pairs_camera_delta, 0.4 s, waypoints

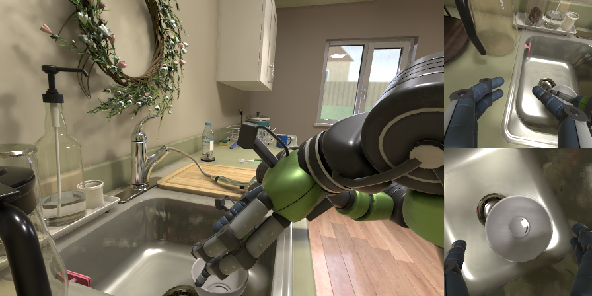R 9 264 534, -32 87 38, 60 -12 79, 126, tips 0 -91 136, 12 89 137, -12 89 137. L -6 111 277, -72 63 27, 21 -17 96, 46, tips 0 32 146, 12 -31 147, -12 -31 147. Camera 468, 4 -98 -18

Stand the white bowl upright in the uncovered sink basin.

R: position x=+15 y=-78 z=-13 rotation rx=+0.0 ry=+0.1 rz=-0.1 thumb thumb_x=+0 thumb_y=+0 thumb_z=-1 index index_x=+0 index_y=+0 index_z=+0 middle middle_x=+0 middle_y=+0 middle_z=+0 | L: position x=+0 y=+0 z=+0 grip=-1 thumb thumb_x=+0 thumb_y=+1 thumb_z=+0 index index_x=+0 index_y=+0 index_z=+0 middle middle_x=+0 middle_y=+1 middle_z=-1
